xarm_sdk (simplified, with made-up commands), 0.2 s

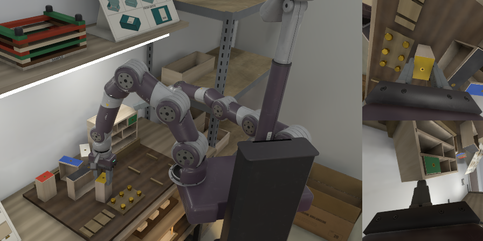R 581 306 235, 1 92 -38, -100 1 0, 0. L 238 473 107, 1 0 -100, 53 85 0, 41. Base. Camera -866 490 1042, 83 -23 -51, -22 -97 8
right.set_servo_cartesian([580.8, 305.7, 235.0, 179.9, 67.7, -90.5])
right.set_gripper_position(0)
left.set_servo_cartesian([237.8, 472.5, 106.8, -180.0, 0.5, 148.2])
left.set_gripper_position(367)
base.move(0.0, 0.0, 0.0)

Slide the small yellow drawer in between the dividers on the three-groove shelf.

right.set_servo_cartesian([580.0, 305.7, 227.8, 179.1, 66.9, -91.3])
right.set_gripper_position(4)
left.set_servo_cartesian([237.7, 473.3, 106.7, -180.0, 0.5, 148.2])
left.set_gripper_position(5)
